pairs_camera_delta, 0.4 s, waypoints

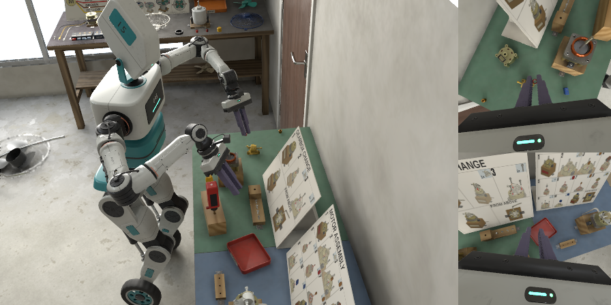R 26 129 1703, 53 75 39, -33 61 -72, 20. L 75 -93 2183, 29 91 29, -82 39 -41, 13. Base. Camera 1456, -4 -77 -63

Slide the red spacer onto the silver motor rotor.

R: position x=+0 y=+0 z=+0 | L: position x=-86 y=+27 z=-131 rotation rx=-0.1 ry=+0.0 rz=+0.2 grip=-4 | base forward=+0 left=+0 turn_left=+0.0
